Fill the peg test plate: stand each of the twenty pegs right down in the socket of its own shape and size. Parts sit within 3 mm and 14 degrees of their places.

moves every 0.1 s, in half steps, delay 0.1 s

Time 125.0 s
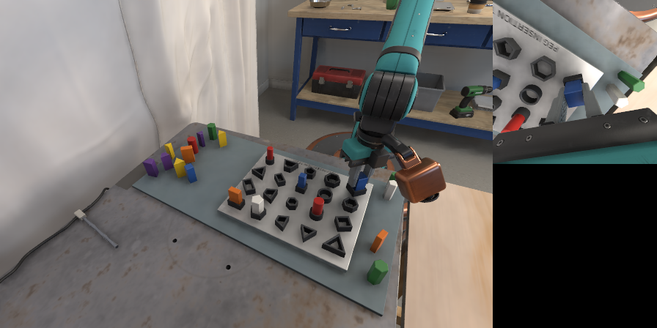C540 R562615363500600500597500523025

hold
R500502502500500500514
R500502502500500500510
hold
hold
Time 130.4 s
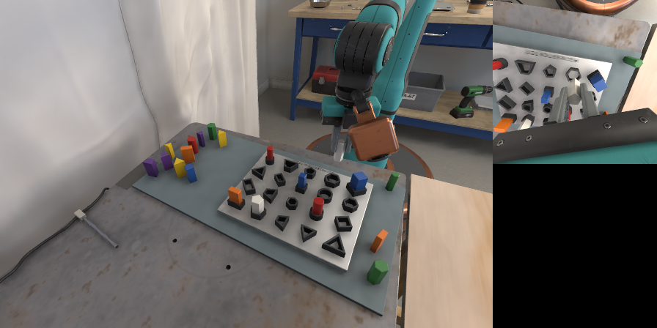C540 R545597375501600499599499487020

R428568533502488502500
R460564521
R481552510500494502500
R494532505
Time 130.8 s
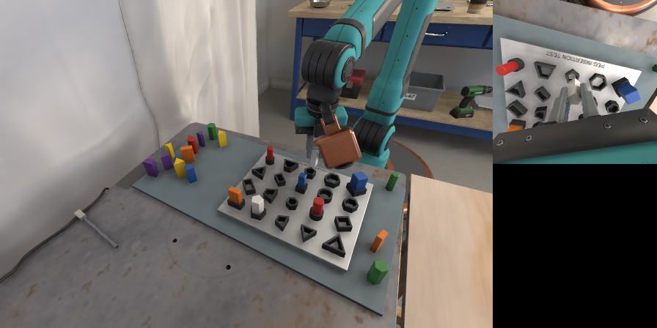C540 R536606379501600500600499492020

hold
R500506502
hold
hold
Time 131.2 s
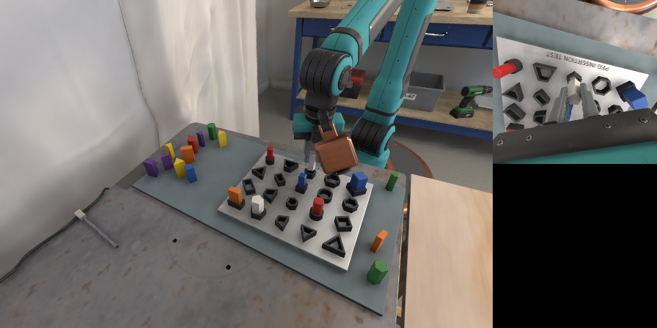C540 R536608379500600500600499493020

hold
R500504500
R500510500500500502500
R500516500
R502518500
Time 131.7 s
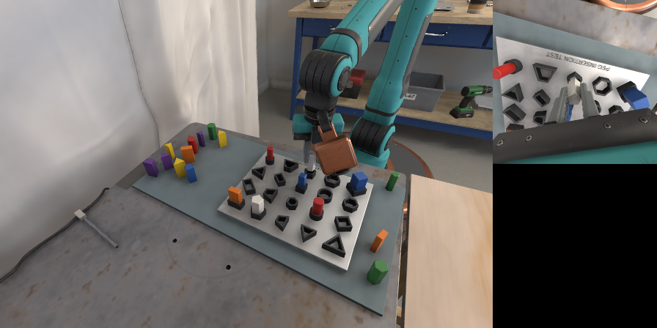C540 R535609379500600500600500493020

R502522502
R502524502
R500526500
R500522500
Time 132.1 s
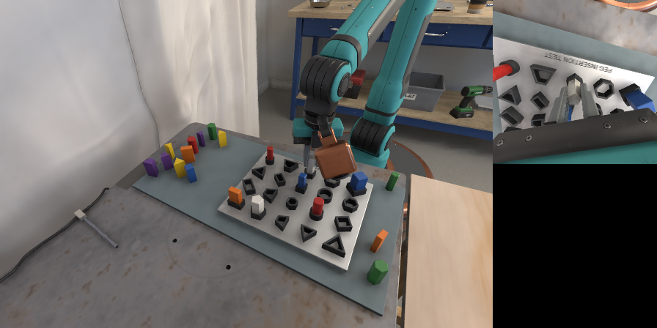C540 R535613379500600500600500493020

hold
hold
hold
R502502502500500500515
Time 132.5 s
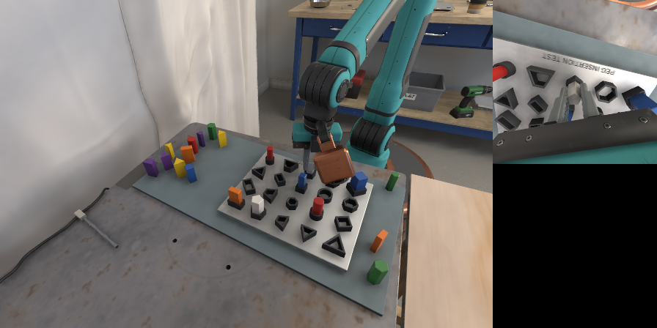C540 R535615379500600500600500493020

R502502502500500500510
hold
hold
R500494500
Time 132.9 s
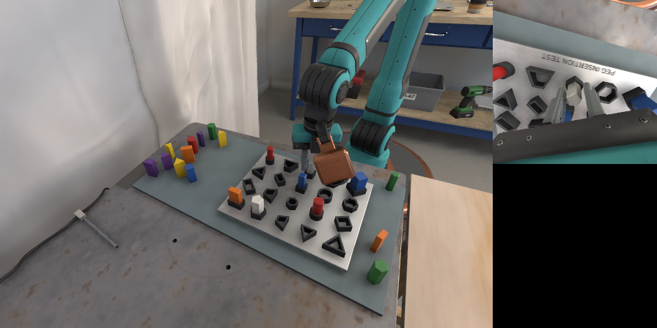C540 R536616379500600500600500493030

R500482500
R502464500
R510442499
R522426496500502500500
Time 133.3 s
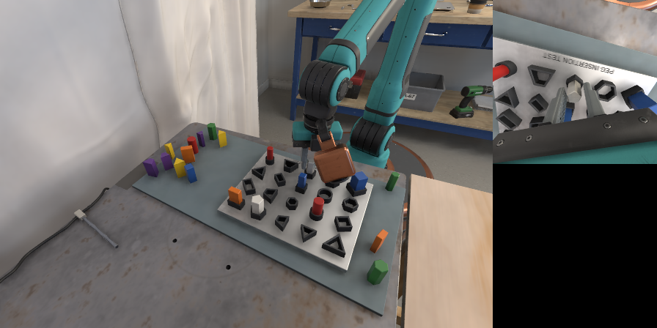C540 R536612379500600500600500493030

R555428488500510500500
R591440479500520500500
R620460472500532500500
R635476469500544500500
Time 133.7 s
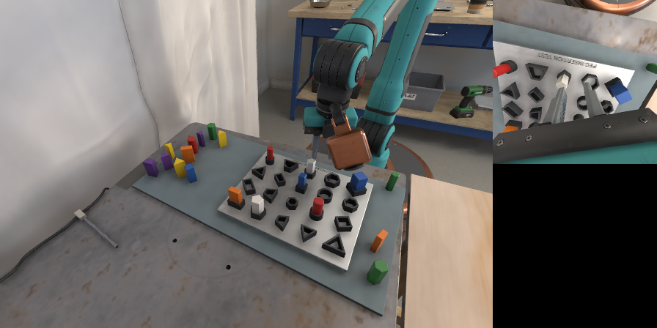C540 R546602376500600500599500485030

R641488466498550500500
R642496466498554498500
R645502467498554499500
R641510467499554498500
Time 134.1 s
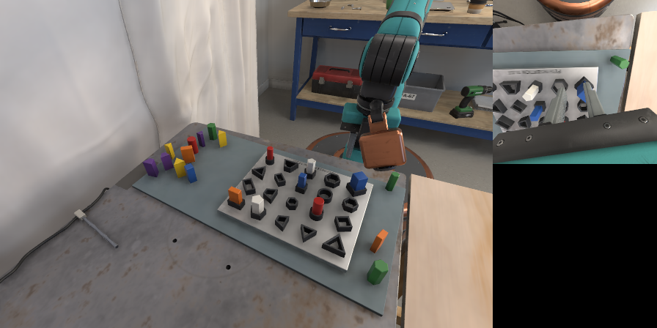C540 R566601371499600500592501460030

R625520472499556498500
R603532478499554498500
R571538485499550498500
R545536490499542498500
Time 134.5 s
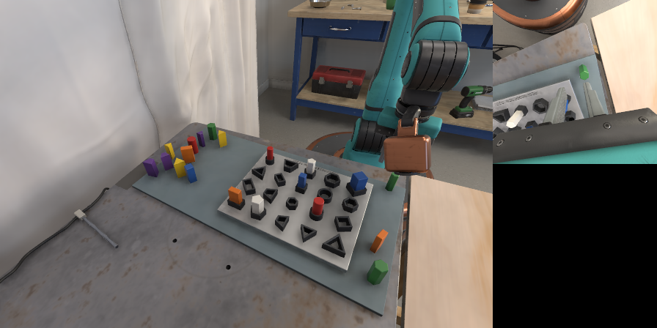C540 R583605367499600500577501436030

R523526497
hold
hold
R501500501500502500500
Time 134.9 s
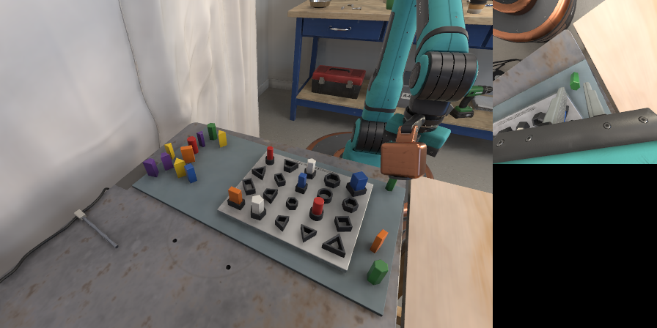C540 R586608367500600500569500428030

hold
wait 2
R501510501500498500500
R501522501500496500500
R501540501
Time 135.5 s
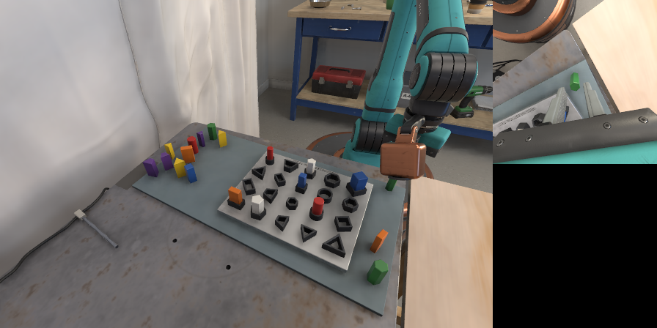C540 R586610366500600500569500428030

R501550501
R501548501
R500538500
R501524501
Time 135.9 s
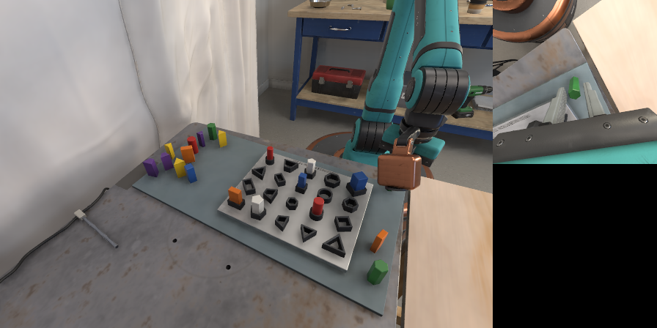C540 R586617366500600500570500429030

hold
hold
R501500501499498499470
hold
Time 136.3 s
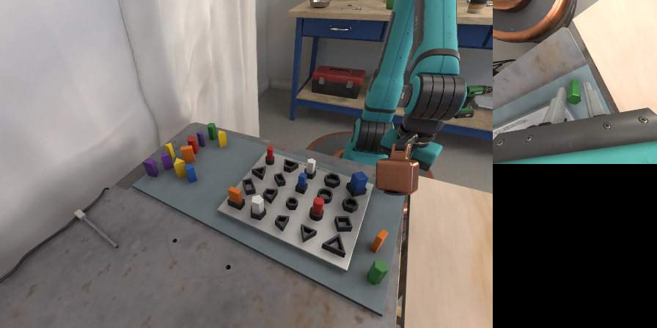C540 R586619366500600500570500429020

hold
R499498501500500500500
hold
hold
R501498501
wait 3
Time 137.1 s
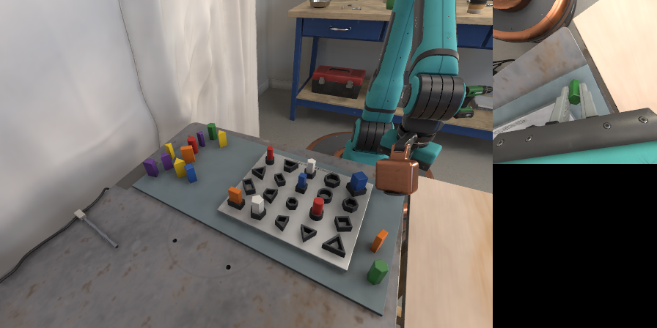C540 R586619366500600500570500429017

R501482501
R501466501
R500436503
R496414501
R473394496500498500500
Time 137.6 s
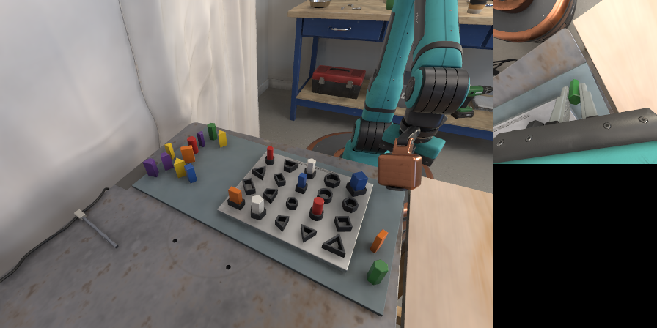C540 R586612366500600500570500429017

R446388489500496500500
R408406482500492500500
R380434476500488500500
R359462473501486501500
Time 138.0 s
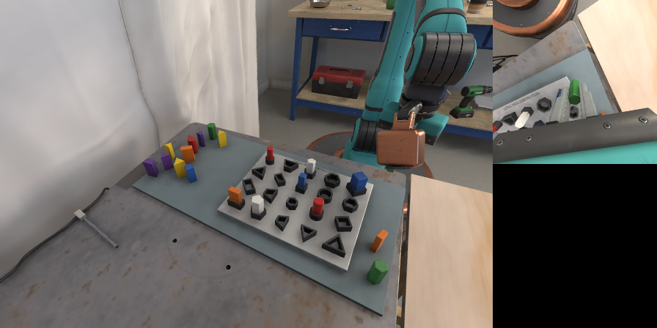C540 R576597364501600499573499431017

R349482472501486501500
R344492472501486501500
R343496470500486503500
R342498469500486503500
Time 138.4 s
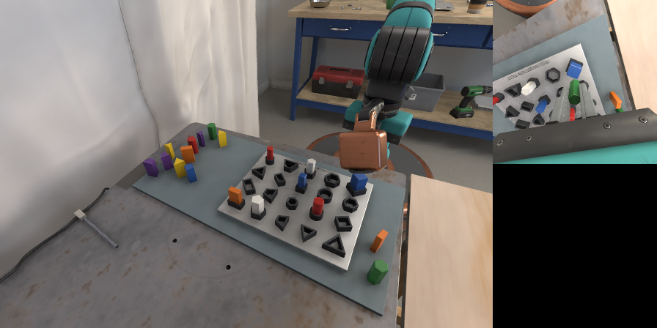C540 R553595359501600500577499437017

R342502469500486503500
R344514471500486503500
R354530473500486500500
R380552479500486500500
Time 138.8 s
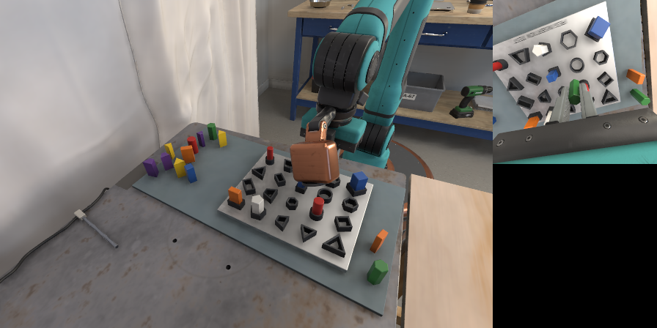C540 R530596355501600500582500442017

R415566484500486500500
R450566491
R476554497499492503500
R493534500
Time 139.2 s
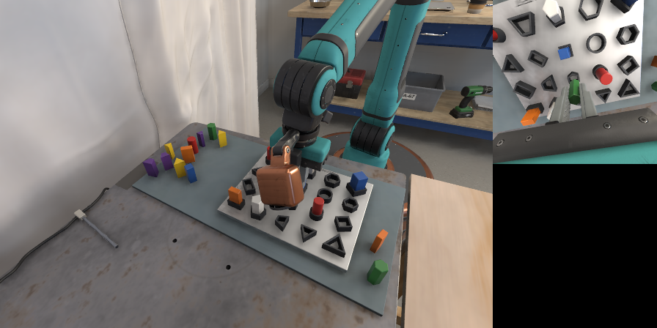C540 R519606353501600500585499447017

hold
hold
hold
hold
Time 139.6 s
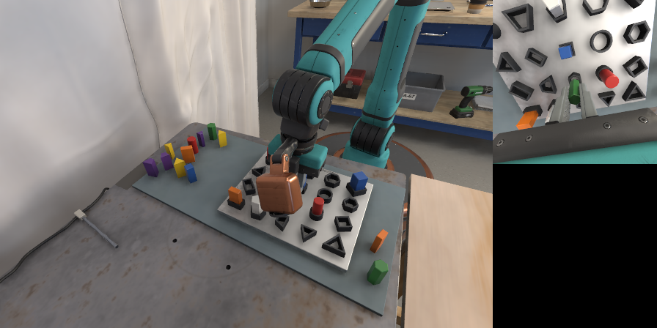C540 R519608353500600500586500448017

hold
R501506502
R501514502498498501500
R501520502
R501520502
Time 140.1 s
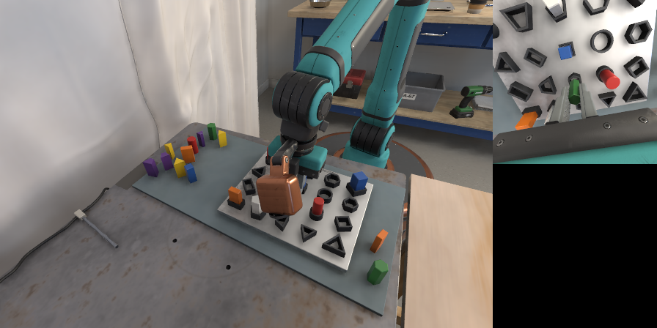C540 R519610353500600500586500449017

R501522502
R500524500
R500524500
R500522500
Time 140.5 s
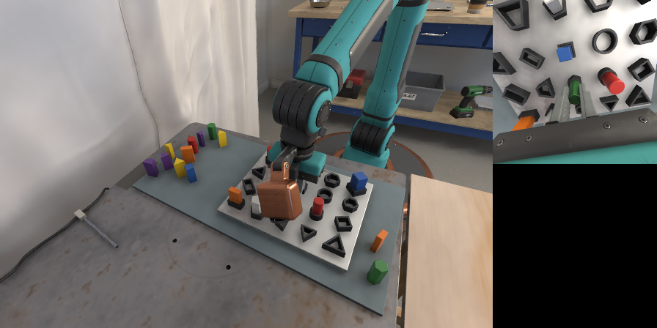C540 R519614353500600499586500449017

hold
hold
R501502502
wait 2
R501502502501500502515
R501502502501500502510
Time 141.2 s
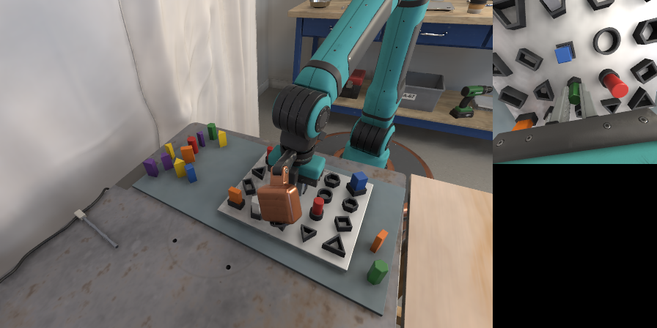C540 R519615353500600499586500449017

hold
hold
R503488501
R503472501
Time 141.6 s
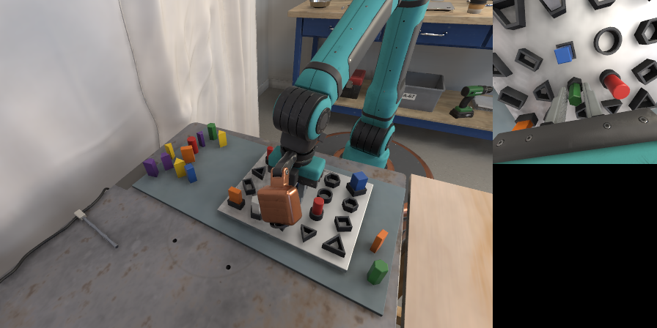C540 R519616353499600500586501449027

R504452495
R510430489
R527424468500498500500
R550432436500496500500
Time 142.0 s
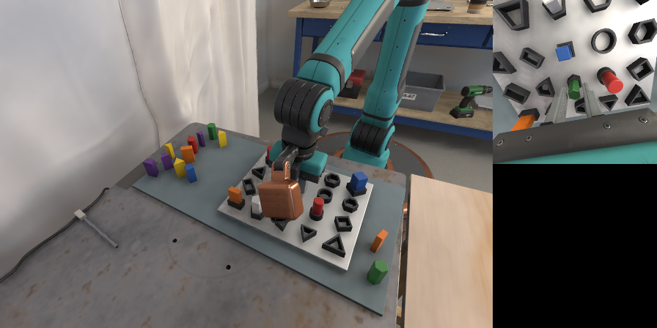C540 R520609352499600500586501449027

R573450406500492500500
R587470387500490500500
R593486380500486500508
R596494376499486498500
